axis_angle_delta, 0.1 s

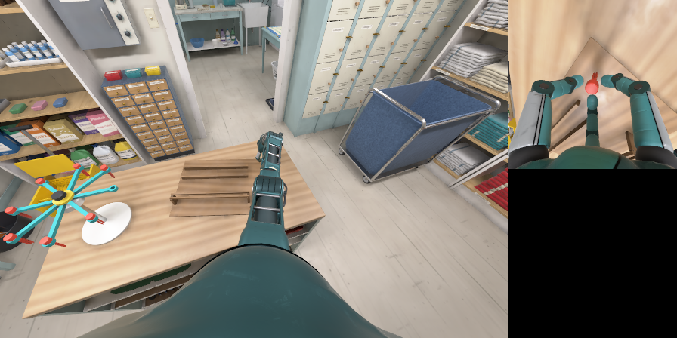R 731 -19 871, 15 3 -99, -96 -22 -15, 33, tips 0 -25 152, 21 12 152, -22 12 153. Base. Head 3 52. Camera 105 4 1561, 62 4 -79, 6 -100 0

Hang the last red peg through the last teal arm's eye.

position: 0.0 0.0 0.0; gripper: 2.3; thumb: 0.0 0.5 0.0; index: -0.4 -0.2 0.0; middle: 0.4 -0.3 0.0
base: 0.0 0.0 0.0
head: -0.1 0.0
